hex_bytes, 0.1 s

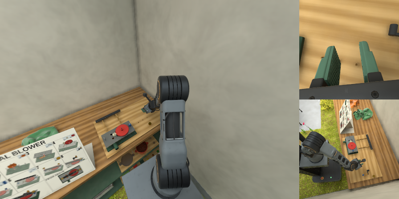R -40 615 558, -56 74 38, 57 1 82, 32. Base. Camera 737, 0 67 74, 100 0 0

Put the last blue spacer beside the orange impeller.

7B09168207C980084BA90800800800
